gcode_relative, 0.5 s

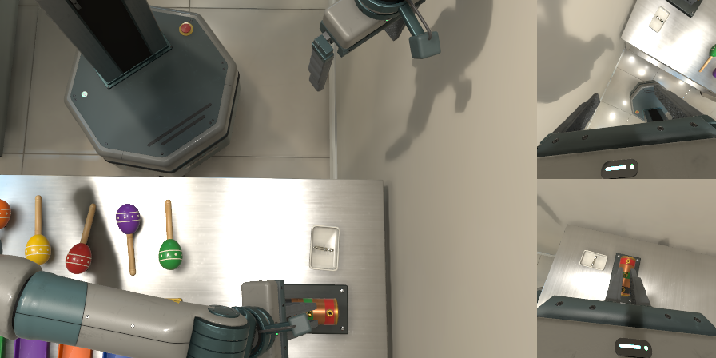R 825 -13 117, 26 42 -87, 85 -53 0, 16. L 544 259 280, 0 0 -100, 0 -100 0, 128. Camera 717 -18 963, -14 10 -99, 57 82 0

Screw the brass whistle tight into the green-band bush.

T1 G91 G1 X2.2 Y0.0 Z-0.1 A-0.3 B-0.1 C20.5 S15.9
